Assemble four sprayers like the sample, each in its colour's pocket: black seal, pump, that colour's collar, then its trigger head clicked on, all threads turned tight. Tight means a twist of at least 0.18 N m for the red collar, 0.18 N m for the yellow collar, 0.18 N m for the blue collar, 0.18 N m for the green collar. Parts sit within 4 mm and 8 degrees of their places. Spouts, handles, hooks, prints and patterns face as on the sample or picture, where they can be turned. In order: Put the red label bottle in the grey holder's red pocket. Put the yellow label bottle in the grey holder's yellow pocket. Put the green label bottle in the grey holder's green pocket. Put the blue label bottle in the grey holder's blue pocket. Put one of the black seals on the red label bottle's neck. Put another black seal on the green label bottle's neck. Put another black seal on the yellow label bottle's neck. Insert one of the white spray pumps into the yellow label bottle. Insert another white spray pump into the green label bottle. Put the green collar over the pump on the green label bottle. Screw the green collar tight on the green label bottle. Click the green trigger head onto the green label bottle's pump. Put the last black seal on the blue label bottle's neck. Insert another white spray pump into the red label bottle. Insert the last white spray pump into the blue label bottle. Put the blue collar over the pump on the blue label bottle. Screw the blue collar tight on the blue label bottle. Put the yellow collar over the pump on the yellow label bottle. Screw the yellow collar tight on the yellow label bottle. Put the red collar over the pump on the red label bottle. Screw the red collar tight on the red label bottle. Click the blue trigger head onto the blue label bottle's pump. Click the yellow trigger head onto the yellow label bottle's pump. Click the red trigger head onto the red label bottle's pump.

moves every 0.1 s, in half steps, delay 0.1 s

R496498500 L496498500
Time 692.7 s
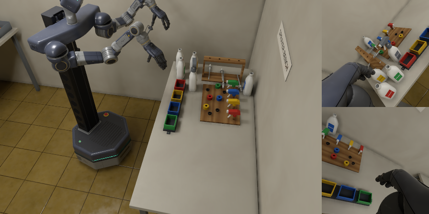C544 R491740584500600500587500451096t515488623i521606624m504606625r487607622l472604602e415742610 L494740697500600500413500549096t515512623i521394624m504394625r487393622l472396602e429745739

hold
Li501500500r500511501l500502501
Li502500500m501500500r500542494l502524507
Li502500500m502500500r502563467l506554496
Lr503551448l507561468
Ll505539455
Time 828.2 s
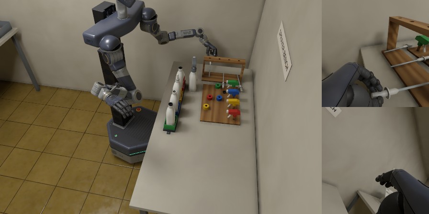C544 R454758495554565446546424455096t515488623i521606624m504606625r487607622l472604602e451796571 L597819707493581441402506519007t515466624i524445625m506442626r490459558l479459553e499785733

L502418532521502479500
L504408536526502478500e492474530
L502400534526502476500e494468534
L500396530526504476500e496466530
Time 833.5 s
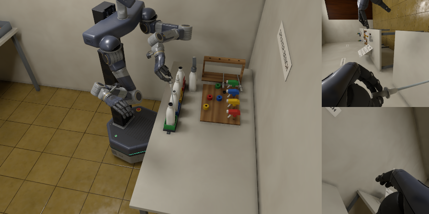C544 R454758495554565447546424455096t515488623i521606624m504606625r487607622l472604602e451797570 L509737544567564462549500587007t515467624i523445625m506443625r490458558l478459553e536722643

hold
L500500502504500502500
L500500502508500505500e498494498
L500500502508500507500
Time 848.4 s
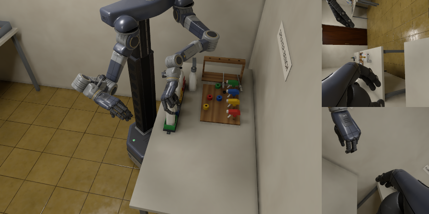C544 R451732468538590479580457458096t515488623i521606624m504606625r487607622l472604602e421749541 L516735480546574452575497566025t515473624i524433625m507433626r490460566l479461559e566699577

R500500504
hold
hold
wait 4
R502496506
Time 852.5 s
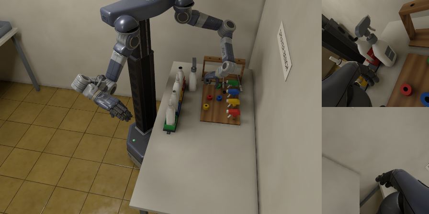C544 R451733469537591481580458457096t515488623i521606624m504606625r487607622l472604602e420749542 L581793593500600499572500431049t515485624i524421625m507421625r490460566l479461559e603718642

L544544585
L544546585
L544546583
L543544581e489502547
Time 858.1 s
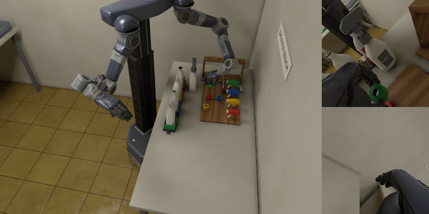C544 R451733469537591481580458457096t515488623i521606624m504606625r487607622l472604602e420749542 L582803608500600501593500464032t515476624i524429625m506429625r490458556l478458551e596724665

L443446432500466500500e501506480
L443448432500468502500e502508476
L440448434498468502500e504506474
L440450434500466500500
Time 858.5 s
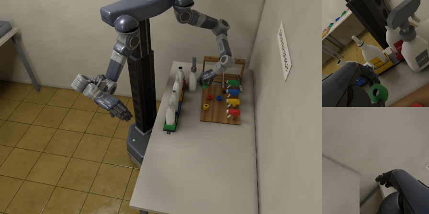C544 R451733469537591481580458457096t515488623i521606624m504606625r487607622l472604602e420749542 L569791592500600500599500489032t515476624i524429625m506429625r490458556l478458551e597726660

L438452436500466500500
L434454435498468500500
L432456437498468500500e503502456
L428458439500466500500e505498450
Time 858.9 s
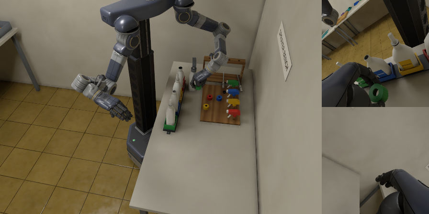C544 R451732469537591481580458457096t515488623i521606624m504606625r487607622l472604602e420749542 L555781577500600500599500514032t515476624i524429625m506429625r490458556l478458551e598727653

L426462441500466500500e502500446
L424464443498468500500e498502442
L422466442498468502500e494500435
L420468442500466502500e491498427
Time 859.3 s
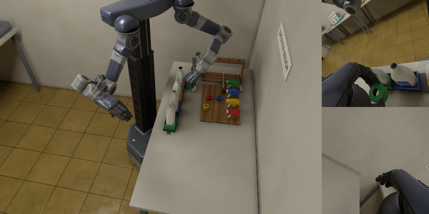C544 R451733469537591481580458457096t515488623i521606624m504606625r487607622l472604602e420749542 L538772563500600500593500538032t515476624i524429625m506429625r490458556l478458551e598727641

L420472444500466500500e485496421
L422478444498468500500e480496418
L427484449498470500500e475496422
L437492456500474500500
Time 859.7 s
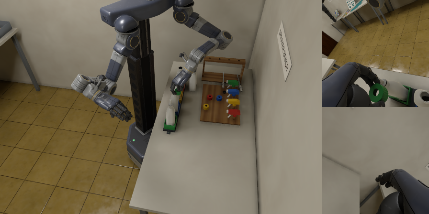C544 R451733469537591481580458457096t515488623i521606624m504606625r487607622l472604602e420749542 L523767552500600500582500557032t515476624i524429625m506429625r490458556l478458551e595726623

L452504467500478500500
L469516480498484500500
L485518491498490500500
hold
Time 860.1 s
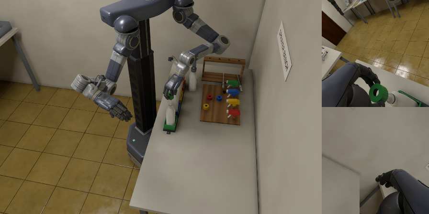C544 R451733469537591481580458457096t515488623i521606624m504606625r487607622l472604602e420749542 L511768543500600501571499570032t515476624i524429625m506429625r490458556l478458551e589727611

L500500502
hold
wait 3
L502500504
hold
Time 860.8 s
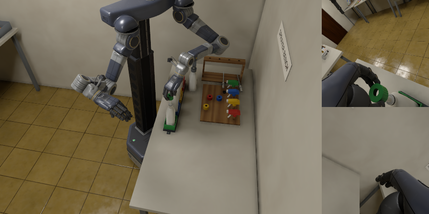C544 R451733469537591481580458457096t515488623i521606624m504606625r487607622l472604602e420749542 L511769543500600500571500571032t515476624i524429625m506429625r490458556l478458551e589728611

hold
L500498504
hold
L500502504
L502514504502500500500
L504524504
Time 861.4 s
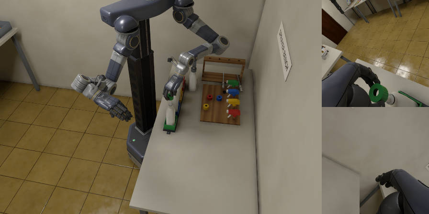C544 R451733469537591481580458457096t515488623i521606624m504606625r487607622l472604602e420749542 L511769543500600500571500571032t515476624i524429625m506429625r490458556l478458551e589728611

L504524504
L502520504
L502514504
L500512502
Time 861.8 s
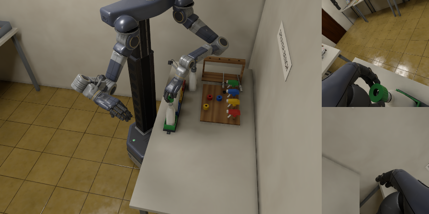C544 R451733469537591481580458457096t515488623i521606624m504606625r487607622l472604602e420749542 L512774543500600501571499571032t515476624i524429625m506429625r490458556l478458551e588730613

L500512502
L500514504
L502520504e500502502
L502526504
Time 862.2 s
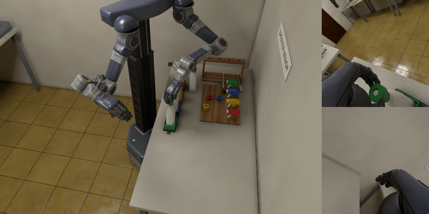C544 R451733469537591481580458457096t515488623i521606624m504606625r487607622l472604602e420749542 L512777543500600501571499571032t515476624i524429625m506429625r490458556l478458551e587732613

L500528502
L500524502
L500518504
L500510504
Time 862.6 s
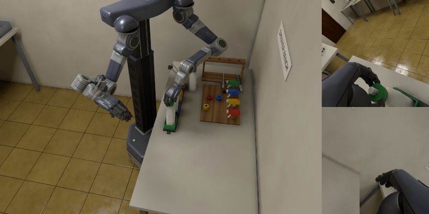C544 R451733469537591481580458457096t515488623i521606624m504606625r487607622l472604602e420749542 L512783543500600501571499571032t515476624i524429625m506429625r490458556l478458551e587733614

L500504502
L500502502
hold
hold
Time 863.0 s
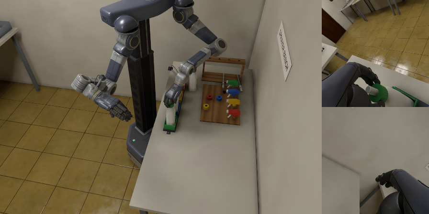C544 R451733469537591481580458457096t515488623i521606624m504606625r487607622l472604602e420749542 L512785543500600501571499571032t515476624i524429625m506429625r490458556l478458551e586734615

L500498504498512500500t501487497i499507498m500507497r500499500
L500500504498530500500t502476493i499512497m499513496r500499501l500501501
L502500502500554500500t503467488i498516495m499517494l500500501
L502500502500576500500t503466488
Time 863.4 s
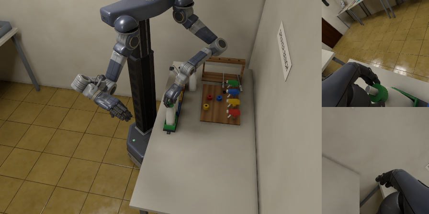C544 R451733469537591481580458457096t515488623i521606624m504606625r487607622l472604602e420749542 L512785543500600500578500563031t515476624i524430625m506429625r490457556l478458551e587733614

L500500500500590500500t503466487i498517495m500517494r500500499l501500500
L500500502500600500500
L500500502498604502500l500500499
L500500502498604502500e438468417
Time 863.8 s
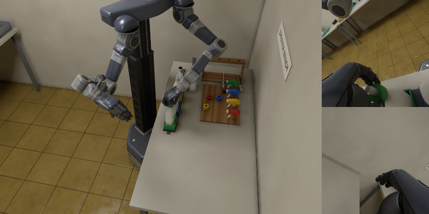C544 R451733469537591481580458457096t515488623i521606624m504606625r487607622l472604602e420749542 L512785543501600501600499502030t515475624i524430625m506430625r490457556l478459551e583727602

L498500502500604500500
L498500502500606500500t502468488i498516496m500516494
L500500502500606500500t502469489i498515496e410462434
L500500502498604500500t502470489m500515494
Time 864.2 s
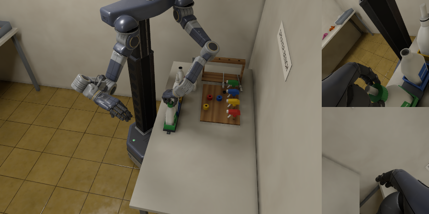C544 R451733469537591481580458457096t515488623i521606624m504606625r487607622l472604602e420749542 L512785543500600501571501430030t515475624i525430625m506430625r490457556l478458551e567721585

L500500504498604500500t502471490i497514496
L500500504498604500500t502472491i497514497m499514495e422474467
L502500502500592498500t502473491
L502500502500572498500i498513497
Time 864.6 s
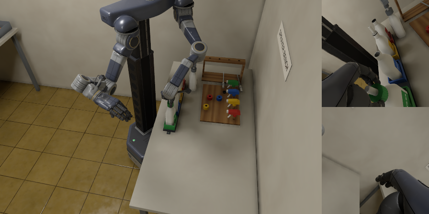C544 R451733469537591481580458457096t515488623i521606624m504606625r487607622l472604602e420749542 L511785543499600500500500400030t515475624i524430625m506430625r490457556l478458551e550714575

L502500504500544500500
L502498504498518500500t502474491m500513495
hold
hold
